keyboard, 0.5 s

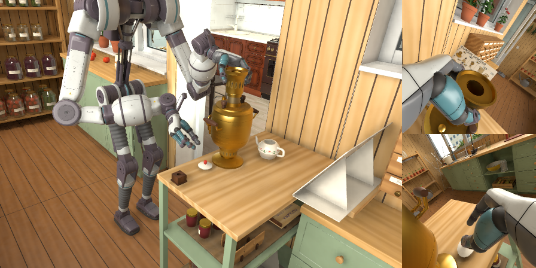R 1 603 1159, 75 57 -32, -39 0 -92, 14, tips 21 34 153, 23 82 155, 9 54 93. L 159 321 1208, 10 58 -81, -99 0 -12, 67, tips 21 -14 153, 33 -100 154, 9 -102 154. Base. Camera 708, 2 43 90, 100 -5 0

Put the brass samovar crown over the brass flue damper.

R> x1 L> a1 f37 s1 x15
